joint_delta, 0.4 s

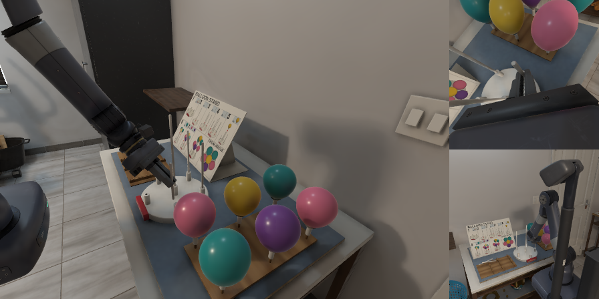R joints -9 32 119 -93 34 136, 473 -64 991, 50 -49 -71, -70 -72 1, 6. Torso joints 578. Base. Camera 321 -549 1340, 50 74 -45, 84 -54 5

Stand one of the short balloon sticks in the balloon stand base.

R505511497485498513494 B500500500
